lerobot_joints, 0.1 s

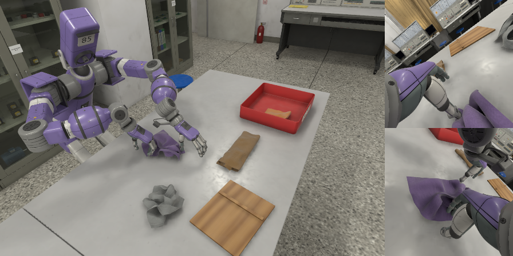R joints 125 43 -86 105 79 -70 35, 546 -91 830, -21 -4 -98, 85 48 -20, 42, tips 15 19 124, 21 75 125, 4 75 125, -13 76 121. L joints 133 9 -108 61 62 -53 67, 742 3 827, 14 0 -99, -99 0 -14, 88, tips 15 5 125, 21 -99 125, 4 -99 125, -12 -99 122. Torso joints 263. Base. Camera 1199 -678 1543, -44 68 -59, 85 52 -4
{"right_j1.pos": 124.9, "right_j2.pos": 43.2, "right_j3.pos": -86.4, "right_j4.pos": 104.6, "right_j5.pos": 78.8, "right_j6.pos": -69.8, "right_j7.pos": 35.0, "right_grip.pos": 43, "right_thumb_x.pos": 14.9, "right_thumb_y.pos": 18.7, "right_thumb_z.pos": 124.1, "right_index_x.pos": 20.8, "right_index_y.pos": 75.3, "right_index_z.pos": 125.4, "right_middle_x.pos": 3.8, "right_middle_y.pos": 75.3, "right_middle_z.pos": 125.1, "right_ring_x.pos": -12.5, "right_ring_y.pos": 75.9, "right_ring_z.pos": 121.3, "left_j1.pos": 132.6, "left_j2.pos": 9.2, "left_j3.pos": -107.8, "left_j4.pos": 60.9, "left_j5.pos": 62.2, "left_j6.pos": -53.5, "left_j7.pos": 67.1, "left_grip.pos": 92, "left_thumb_x.pos": 15.0, "left_thumb_y.pos": 4.6, "left_thumb_z.pos": 124.7, "left_index_x.pos": 20.9, "left_index_y.pos": -98.8, "left_index_z.pos": 125.4, "left_middle_x.pos": 3.9, "left_middle_y.pos": -98.7, "left_middle_z.pos": 125.5, "left_ring_x.pos": -12.4, "left_ring_y.pos": -98.8, "left_ring_z.pos": 121.8, "t1.pos": 262.8, "forward.pos": 0.0, "left.pos": 0.0, "turn_left.pos": 0.0}

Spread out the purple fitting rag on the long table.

{"right_j1.pos": 124.1, "right_j2.pos": 44.0, "right_j3.pos": -86.7, "right_j4.pos": 105.4, "right_j5.pos": 78.0, "right_j6.pos": -69.1, "right_j7.pos": 35.1, "right_grip.pos": 44, "right_thumb_x.pos": 14.9, "right_thumb_y.pos": 18.8, "right_thumb_z.pos": 124.1, "right_index_x.pos": 20.8, "right_index_y.pos": 75.3, "right_index_z.pos": 125.4, "right_middle_x.pos": 3.8, "right_middle_y.pos": 75.6, "right_middle_z.pos": 125.2, "right_ring_x.pos": -12.5, "right_ring_y.pos": 75.9, "right_ring_z.pos": 121.3, "left_j1.pos": 132.8, "left_j2.pos": 9.0, "left_j3.pos": -109.6, "left_j4.pos": 61.1, "left_j5.pos": 62.5, "left_j6.pos": -52.4, "left_j7.pos": 68.3, "left_grip.pos": 92, "left_thumb_x.pos": 15.1, "left_thumb_y.pos": 4.5, "left_thumb_z.pos": 124.7, "left_index_x.pos": 20.8, "left_index_y.pos": -98.3, "left_index_z.pos": 125.4, "left_middle_x.pos": 4.0, "left_middle_y.pos": -98.8, "left_middle_z.pos": 125.5, "left_ring_x.pos": -12.4, "left_ring_y.pos": -98.4, "left_ring_z.pos": 121.7, "t1.pos": 262.8, "forward.pos": 0.1, "left.pos": 0.0, "turn_left.pos": 0.0}
